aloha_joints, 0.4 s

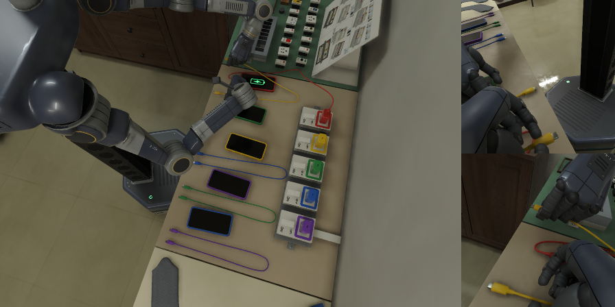R joints 6 33 -39 70 60 -77 -27, 440 65 31, -39 19 -90, 43 90 0, 11, tips 18 29 107, 17 65 107, 7 43 74, -10 40 66, -21 39 59. L joints 23 63 -69 36 89 -111 -94, 466 206 53, -38 20 -90, 45 89 0, 2, tips 19 -33 107, 18 -55 109, 7 -46 62, -10 -43 55, -22 -42 51. Torso joints 577. Base. Camera 395 -549 920, 2 36 -93, 99 -15 -4
[0.406, 1.106, -1.197, 0.633, 1.547, -1.944, -1.641, 0.02, 0.019, -0.033, 0.107, 0.018, -0.055, 0.109, 0.007, -0.046, 0.062, -0.010, -0.043, 0.055, -0.022, -0.042, 0.051, 0.106, 0.583, -0.682, 1.225, 1.047, -1.345, -0.478, 0.11, 0.018, 0.029, 0.107, 0.017, 0.065, 0.107, 0.007, 0.043, 0.074, -0.010, 0.040, 0.066, -0.021, 0.039, 0.059, 0.577, 0.000, 0.000, 0.000]

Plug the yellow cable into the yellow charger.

[0.400, 1.106, -1.196, 0.626, 1.547, -1.941, -1.641, 0.00, 0.019, -0.044, 0.100, 0.022, -0.042, 0.101, 0.007, -0.046, 0.062, -0.010, -0.043, 0.055, -0.022, -0.042, 0.050, 0.106, 0.582, -0.683, 1.226, 1.047, -1.346, -0.478, 0.11, 0.018, 0.029, 0.107, 0.017, 0.065, 0.107, 0.007, 0.043, 0.074, -0.010, 0.040, 0.066, -0.021, 0.039, 0.059, 0.577, 0.000, 0.000, 0.000]
